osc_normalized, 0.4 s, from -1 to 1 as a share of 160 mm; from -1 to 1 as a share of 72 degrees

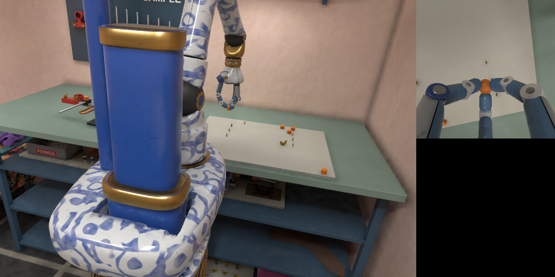R 437 -65 145, -1 0 -100, 74 68 -1, 12, tips 0 -15 145, 13 7 144, -12 6 144. Base. Camera -657 -234 500, 89 20 -41, 24 -97 6

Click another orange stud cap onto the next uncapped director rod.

[-0.011, 0.794, -0.001, -0.002, 0.004, 0.029, 1.00, 0.000, 0.000, 0.000, 0.000, 0.000, 0.000, 0.000, 0.000, 0.000, 0.000, 0.000, 0.000]
